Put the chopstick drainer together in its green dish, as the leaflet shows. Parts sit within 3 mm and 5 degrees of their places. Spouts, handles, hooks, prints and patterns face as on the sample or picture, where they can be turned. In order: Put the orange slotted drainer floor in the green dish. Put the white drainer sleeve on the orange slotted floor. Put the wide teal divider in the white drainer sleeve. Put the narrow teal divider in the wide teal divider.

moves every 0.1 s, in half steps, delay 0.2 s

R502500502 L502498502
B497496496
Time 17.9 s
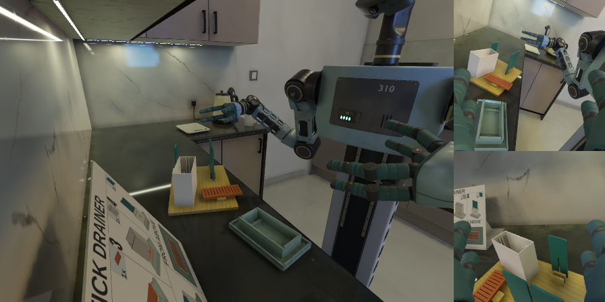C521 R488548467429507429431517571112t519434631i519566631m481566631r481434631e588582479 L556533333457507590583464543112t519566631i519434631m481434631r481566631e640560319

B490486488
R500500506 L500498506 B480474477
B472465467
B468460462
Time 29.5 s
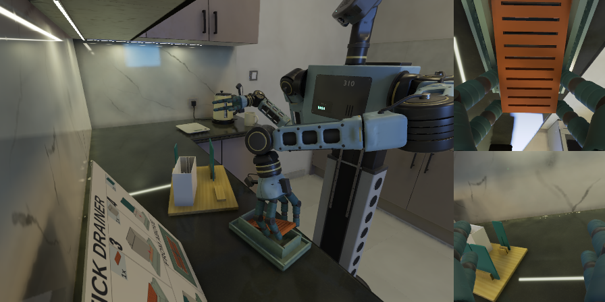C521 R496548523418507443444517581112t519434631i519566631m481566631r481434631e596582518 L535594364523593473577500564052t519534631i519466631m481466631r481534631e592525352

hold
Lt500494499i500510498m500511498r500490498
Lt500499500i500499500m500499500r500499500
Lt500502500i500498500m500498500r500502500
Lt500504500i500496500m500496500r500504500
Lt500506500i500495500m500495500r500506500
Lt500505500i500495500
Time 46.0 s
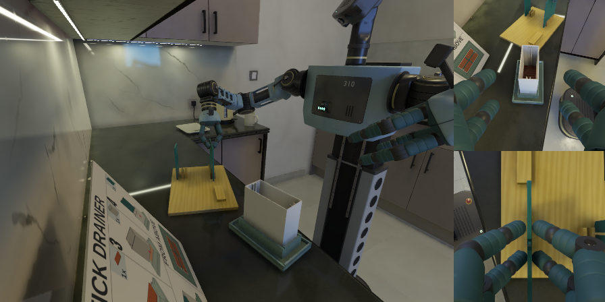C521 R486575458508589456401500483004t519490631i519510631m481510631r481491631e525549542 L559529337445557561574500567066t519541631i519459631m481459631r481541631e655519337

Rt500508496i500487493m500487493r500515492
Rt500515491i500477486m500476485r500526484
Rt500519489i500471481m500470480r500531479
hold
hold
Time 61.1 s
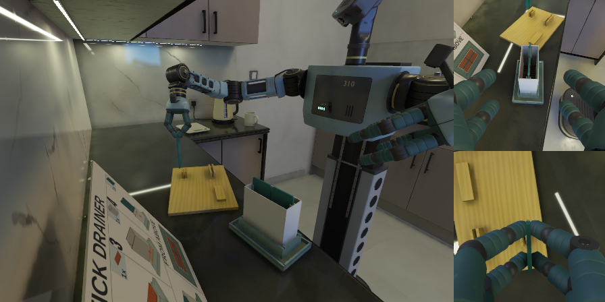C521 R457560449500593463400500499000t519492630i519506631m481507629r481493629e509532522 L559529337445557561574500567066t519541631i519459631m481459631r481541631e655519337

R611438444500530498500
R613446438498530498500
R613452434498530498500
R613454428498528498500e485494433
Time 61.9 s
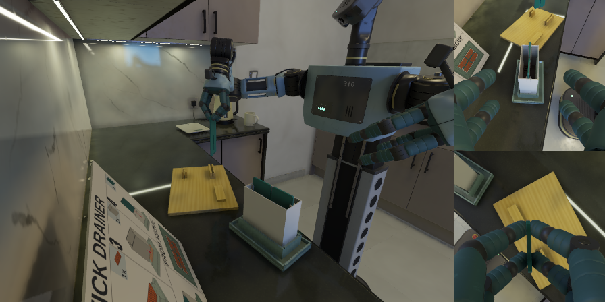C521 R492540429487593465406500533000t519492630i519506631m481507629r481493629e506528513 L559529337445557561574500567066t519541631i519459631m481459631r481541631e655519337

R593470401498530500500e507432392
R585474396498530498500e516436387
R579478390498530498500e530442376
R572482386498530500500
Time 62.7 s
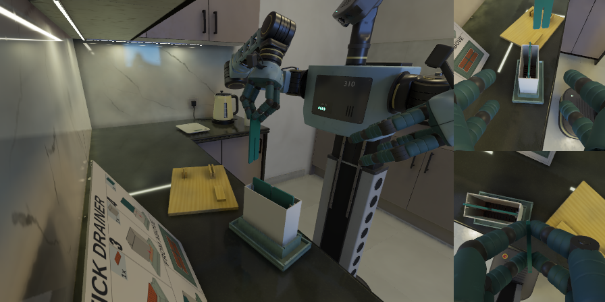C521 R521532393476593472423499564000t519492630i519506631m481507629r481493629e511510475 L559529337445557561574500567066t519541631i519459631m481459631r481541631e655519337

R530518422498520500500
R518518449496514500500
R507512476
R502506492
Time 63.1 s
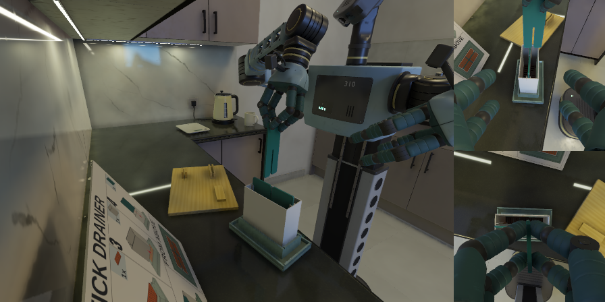C521 R528533375472593477434499575000t519492630i519506631m481507629r481493629e524506458 L559529337445557561574500567066t519541631i519459631m481459631r481541631e655519337

Ri500471479
hold
hold
hold
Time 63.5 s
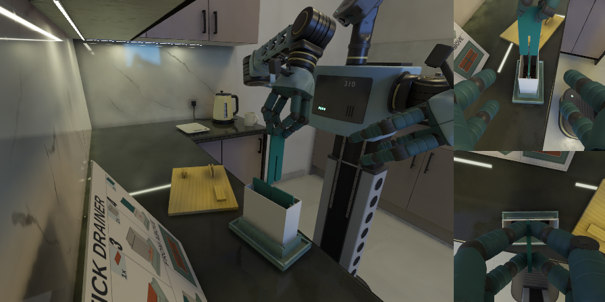C521 R529535371471593476437500577000t519492630i519506631m481507629r481493629e526506455 L559529337445557561574500567066t519541631i519459631m481459631r481541631e655519337

hold
R500500506
hold
R500498506
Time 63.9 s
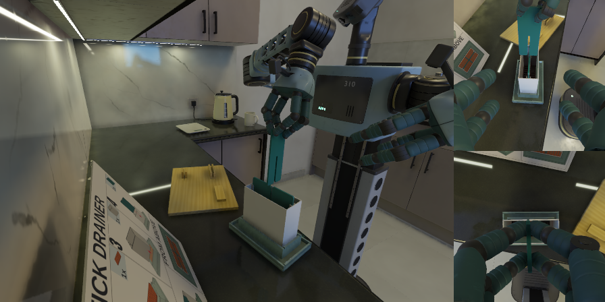C521 R529535371471593476436500577000t519492630i519506630m481507629r481493629e526506455 L559529337445557561574500567066t519541631i519459631m481459631r481541631e655519337

hold
R500498504
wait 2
R500504506502502502500
R500510506504504502500
R500514506
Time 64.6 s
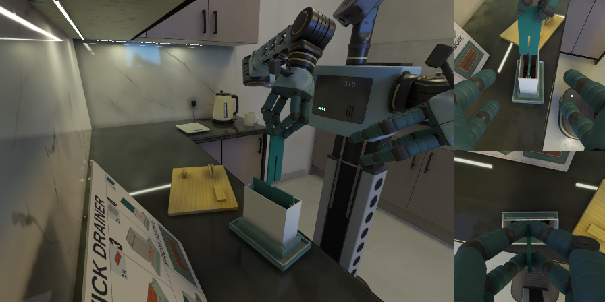C521 R529535371471593476436500577000t519492630i519506630m481507629r481493629e526506455 L559529337445557561574500567066t519541631i519459631m481459631r481541631e655519337

R500518506504502500500
R500518506
R500520504
R500520504i500470478m500479488r500521488
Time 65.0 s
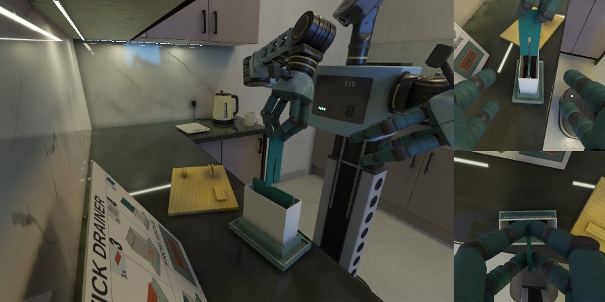C521 R529537372470593479438498578000t519492630i519506630m481507629r481493629e526507455 L559529337445557561574500567066t519541631i519459631m481459631r481541631e655519337

R500524504
R502538504
R500552504
R500564504
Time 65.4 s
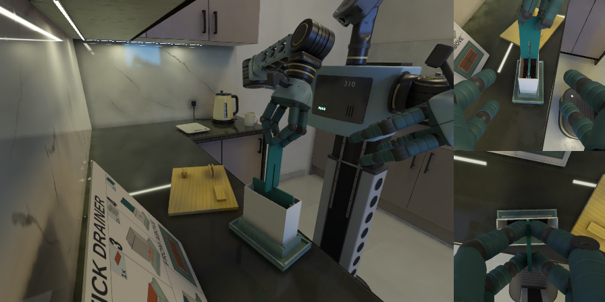C521 R529541372470593479438498578000t519492630i519506630m481507629r481493629e525509455 L559529337445557561574500567066t519541631i519459631m481459631r481541631e655519337

R500572504
R502576504
R502578504
R502574504
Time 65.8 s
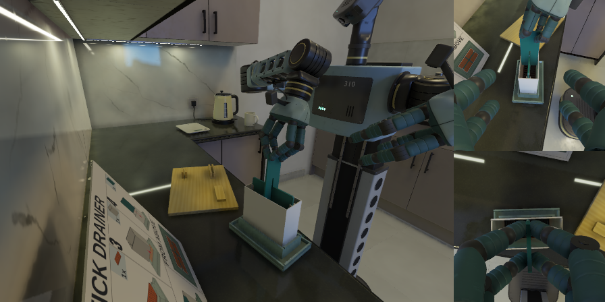C521 R529551372470593479438498578000t519492630i519506630m481507629r481493629e524514456 L559529337445557561574500567066t519541631i519459631m481459631r481541631e655519337

R500570504
R500558504
R500544504
R502532504
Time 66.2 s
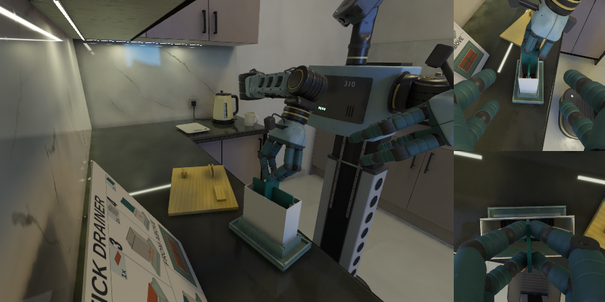C521 R529564372470593480438497578000t519492630i519506630m481507629r481493629e523520456 L559529337445557561574500567066t519541631i519459631m481459631r481541631e655519337

R502522504
hold
R500506504
hold
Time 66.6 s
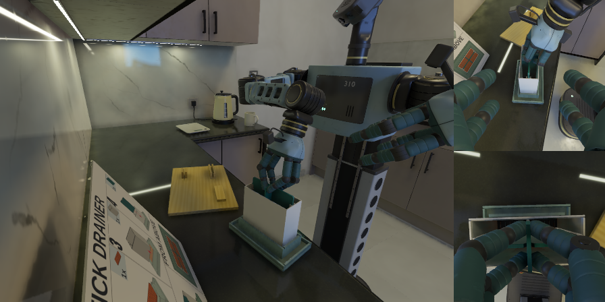C521 R529571372470593479438497578000t519492630i519506630m481507629r481493629e523523457 L559529337445557561574500567066t519541631i519459631m481459631r481541631e655519337

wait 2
Rt500509496i500483491m500489495r500511495
Rt500501500i500501500m500500499r500501500
Rt500498500i500502500m500502500r500498500
Rt500497500i500503500m500503500r500497500
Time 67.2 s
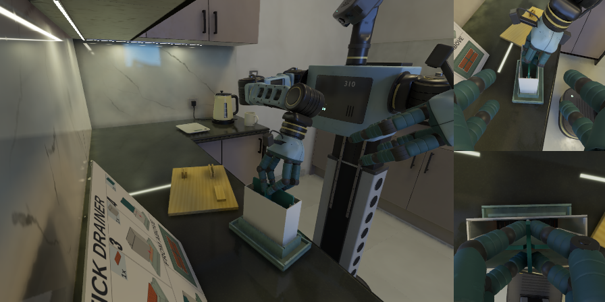C521 R529572372470593479438498578000t519492630i519506630m481507629r481493629e523523457 L559529337445557561574500567066t519541631i519459631m481459631r481541631e655519337

hold
hold
Rt500498500i500504500
Ri500504500m500502501r500498501
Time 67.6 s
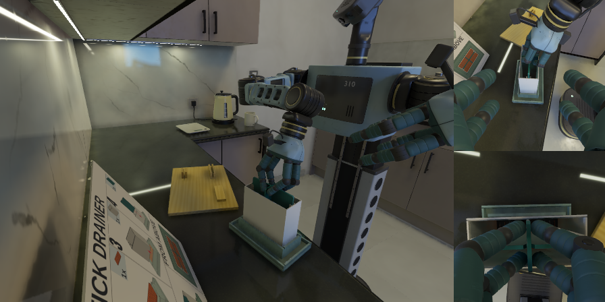C521 R529572372470593479438498578004t519489630i519509631m481510629r481490629e523523457 L559529337445557561574500567066t519541631i519459631m481459631r481541631e655519337

Rt500498500i500504500r500497501
Rt500498501m500503502r500497502
hold
Rm500502501r500498501
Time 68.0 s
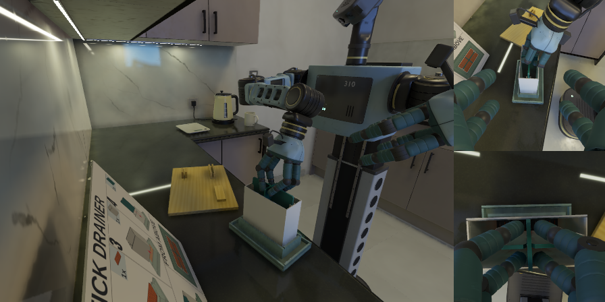C521 R529572372470593479438498578010t519487630i519513631m481512630r481488630e523523457 L559529337445557561574500567066t519541631i519459631m481459631r481541631e655519337

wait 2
R502486504
R502476504
R502464504e502490498
R500458504t500494500i500506500m500506500r500494500e502488498
R501450512t500482500i500518500m500518500r500482500e496482504
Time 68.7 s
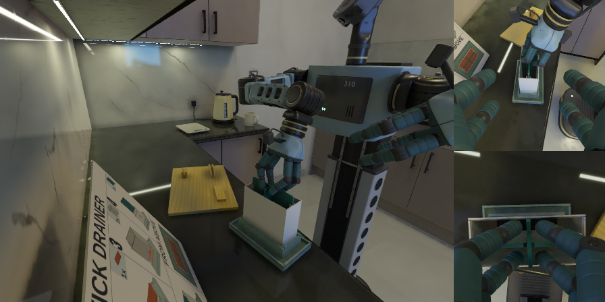C521 R529570372470593479438498578012t519485631i519514631m481514631r481486631e523522457 L559529337445557561574500567066t519541631i519459631m481459631r481541631e655519337

R501444524i500518500m500518500r500482500e489480511
R502438550
R504436576
R505444592t500498500
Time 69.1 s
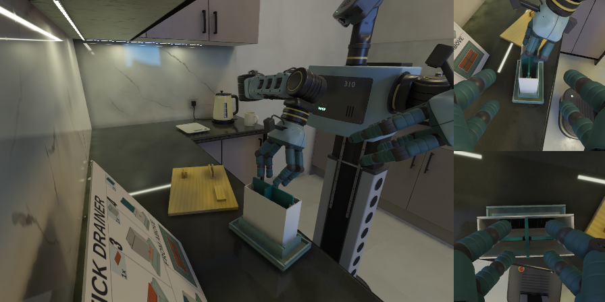C521 R529563373470593479438498578039t519472632i519527631m481527631r481473631e522520458 L559529337445557561574500567066t519541631i519459631m481459631r481541631e655519337

R505454594
R504470578
R503480556
R502490534
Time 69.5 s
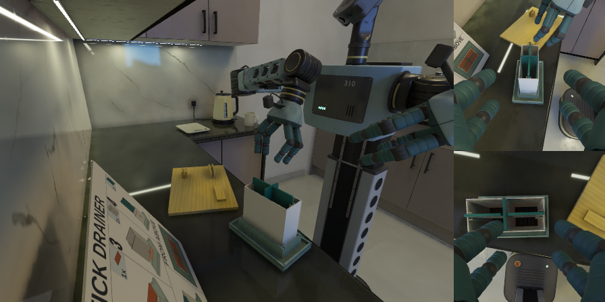C521 R530553386470593478438498578049t519467631i519533631m481533631r481467631e515517467 L559529337445557561574500567066t519541631i519459631m481459631r481541631e655519337

hold
hold
hold
hold
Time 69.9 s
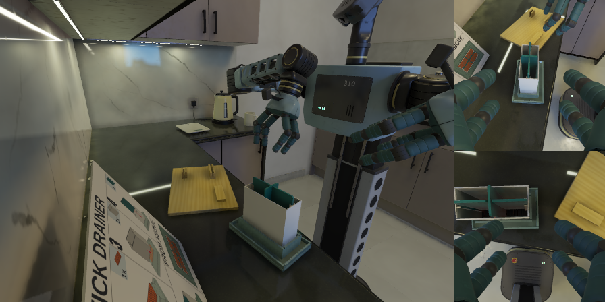C521 R530550393470593479438498578050t519467631i519533631m481533631r481467631e512516472 L559529337445557561574500567066t519541631i519459631m481459631r481541631e655519337

hold
hold
hold
hold
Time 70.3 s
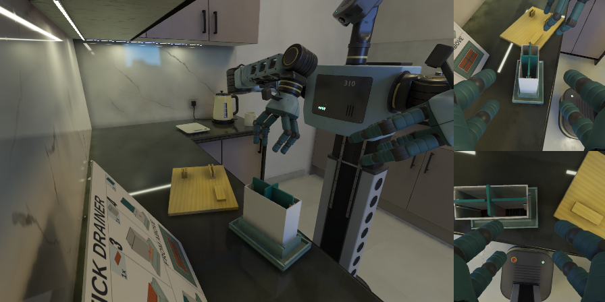C521 R530550393470593479438498578050t519467631i519533631m481533631r481467631e512516472 L559529337445557561574500567066t519541631i519459631m481459631r481541631e655519337

hold
hold
hold
hold
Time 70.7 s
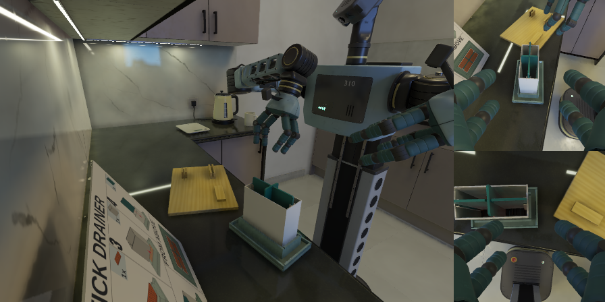C521 R530550393470593479438498578050t519467631i519533631m481533631r481467631e512516472 L559529337445557561574500567066t519541631i519459631m481459631r481541631e655519337

done
